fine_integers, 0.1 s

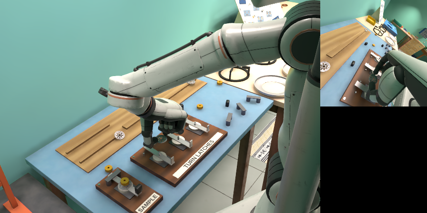R 426 170 64, 1 -1 -100, 38 -93 1, 16, tips 24 40 155, 25 91 156, 9 64 89, -14 61 79, -32 59 72. Base. Camera -288 490 736, 75 -34 -57, -44 -90 -4
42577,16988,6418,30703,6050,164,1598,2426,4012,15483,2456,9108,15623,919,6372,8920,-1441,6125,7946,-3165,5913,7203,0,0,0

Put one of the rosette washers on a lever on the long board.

40017,18724,5669,30797,6209,-18,65,2432,4703,15255,2560,8509,15346,915,6392,8983,-1501,6093,7965,-3046,5909,7282,-2,-4,0
